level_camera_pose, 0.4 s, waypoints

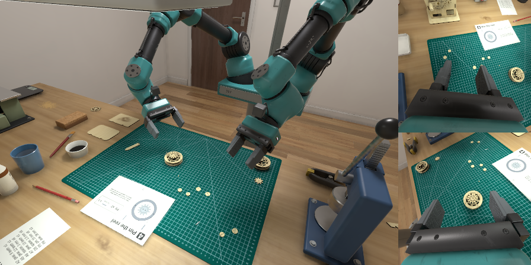R -95 392 620, 57 51 -64, -75 1 -66, 94. L 119 347 419, -59 61 -53, -65 3 76, 52. Camera 503, 2 55 83, 100 -3 0
R476598405557551436425501434094 L530587355441561447435503576052

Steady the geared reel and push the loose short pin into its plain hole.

R480608395560558445432500427094 L504608335429554455446500584052
